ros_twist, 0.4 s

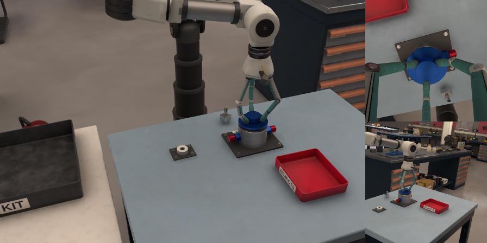R 589 -23 92, 0 0 -100, -75 -67 0, 37, tips 0 -24 198, 22 13 199, -22 13 198. Camera 1407 -541 730, -78 28 -56, 36 93 -4

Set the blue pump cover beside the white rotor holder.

twist: {linear: {x: -0.005, y: -0.010, z: 0.051}, angular: {x: 0.00, y: 0.00, z: 0.00}}
gripper: {position: 0.023}
thumb: {thumb_x: 0.000, thumb_y: -0.009, thumb_z: 0.005}
index: {index_x: 0.007, index_y: 0.004, index_z: 0.004}
middle: {middle_x: -0.010, middle_y: 0.006, middle_z: 0.004}
